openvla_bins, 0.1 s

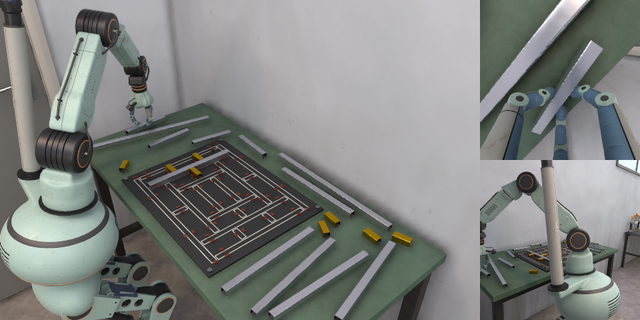R -390 -152 1742, 3 83 56, -67 -40 62, 28, tips 0 -18 147, 20 14 147, -20 14 147. Base. Camera 844, -3 -83 -56

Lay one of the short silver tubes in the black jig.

128 124 125 128 128 128 23 128 128 128 128 128 128 128 128 128 128 128 128
